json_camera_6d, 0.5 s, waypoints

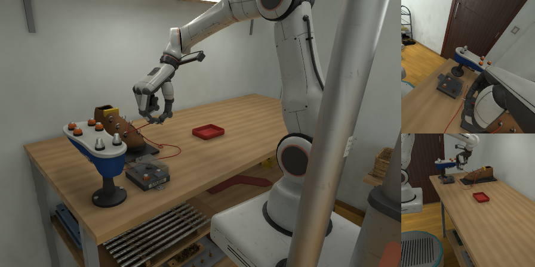R -138 -32 890, 5 96 27, -72 22 -66, 0, tips 24 54 155, 26 74 157, 10 63 92, -14 60 82, -31 59 74. Base. Camera 445, 4 -93 -37
{"arm": {"position": [-0.138, -0.032, 0.890], "rotation": [0.692, 0.164, -0.703, -0.720, 0.223, -0.657], "gripper": 0.000, "thumb": [0.024, 0.054, 0.155], "index": [0.026, 0.074, 0.157], "middle": [0.010, 0.063, 0.092], "ring": [-0.014, 0.060, 0.082], "little": [-0.031, 0.059, 0.074]}, "base": [0.000, 0.000, 0.000]}

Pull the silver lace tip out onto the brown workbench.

{"arm": {"position": [-0.123, -0.041, 0.888], "rotation": [0.711, 0.103, -0.696, -0.697, 0.242, -0.675], "gripper": 0.000, "thumb": [0.025, 0.057, 0.154], "index": [0.027, 0.072, 0.155], "middle": [0.009, 0.063, 0.092], "ring": [-0.014, 0.060, 0.082], "little": [-0.030, 0.058, 0.075]}, "base": [0.000, 0.000, 0.000]}
